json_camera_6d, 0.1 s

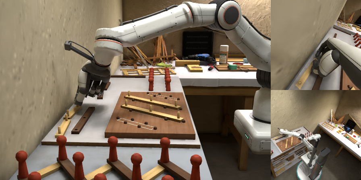R -209 49 1135, -36 91 19, -12 -25 96, 5, tips 25 47 154, 25 86 156, 9 61 104, -14 57 93, -30 56 83. Base. Camera 363, -1 -97 -25
{"arm": {"position": [-0.209, 0.049, 1.135], "rotation": [-0.924, -0.326, -0.199, -0.119, -0.251, 0.961], "gripper": 0.005, "thumb": [0.025, 0.047, 0.154], "index": [0.025, 0.086, 0.156], "middle": [0.009, 0.061, 0.104], "ring": [-0.014, 0.057, 0.093], "little": [-0.030, 0.056, 0.083]}, "base": [0.000, 0.000, 0.000]}

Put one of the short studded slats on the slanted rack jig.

{"arm": {"position": [-0.208, 0.056, 1.137], "rotation": [-0.923, -0.329, -0.199, -0.119, -0.250, 0.961], "gripper": 0.001, "thumb": [0.025, 0.049, 0.154], "index": [0.026, 0.084, 0.155], "middle": [0.009, 0.062, 0.104], "ring": [-0.014, 0.057, 0.093], "little": [-0.030, 0.055, 0.083]}, "base": [0.000, 0.000, 0.000]}
